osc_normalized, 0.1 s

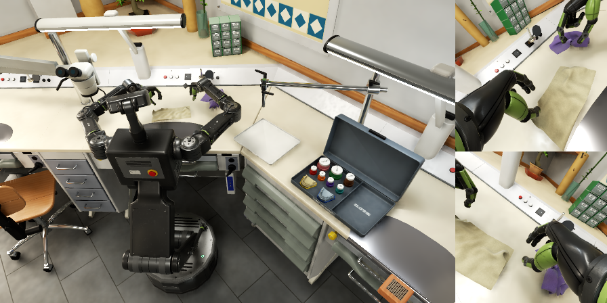R 650 -107 106, 11 30 -95, 92 33 21, 31, tips 15 24 124, 24 70 125, 6 70 126, -10 40 66, -21 39 59. L 607 121 101, 3 -24 -97, -91 40 -12, 39, tips 15 -20 124, 24 -74 125, 7 -74 125, -10 -40 66, -21 -39 59. Base. Camera -938 -536 1235, 69 10 -71, 8 -99 -6

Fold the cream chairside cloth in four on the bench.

[0.000, 0.000, 0.000, 0.000, 0.000, 0.000, 0.36, 0.000, 0.000, 0.000, 0.000, 0.000, 0.000, 0.000, 0.000, 0.000, 0.000, 0.000, 0.000, 0.000, 0.000, 0.000, -0.004, -0.033, -0.014, 0.022, -0.002, -0.098, 0.07, 0.000, 0.007, 0.000, 0.000, -0.008, 0.000, 0.000, -0.006, 0.000, 0.000, 0.000, 0.000, 0.000, 0.000, 0.000, 0.000, 0.000, 0.000]
